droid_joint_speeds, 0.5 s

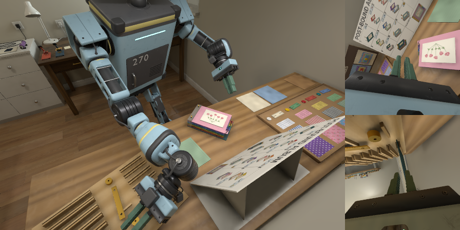R joints 76 5 -5 40 -62 -92 86, 645 -477 112, 0 -93 -36, 100 -1 2, 16. L joints 62 40 -45 128 -151 72 -29, 531 127 183, 76 -36 -54, -62 -13 -78, 10. Torso joints 456. Base. Camera 803 -449 600, -55 47 -69, 67 74 -3

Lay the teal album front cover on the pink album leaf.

[0.06, 0.06, 0.02, -0.18, 0.02, 0.12, 0.08, 0.86, 0.00, 0.00, 0.00, 0.00, 0.00, 0.00, 0.00, 0.90, 0.000, 0.000, 0.000, 0.000]
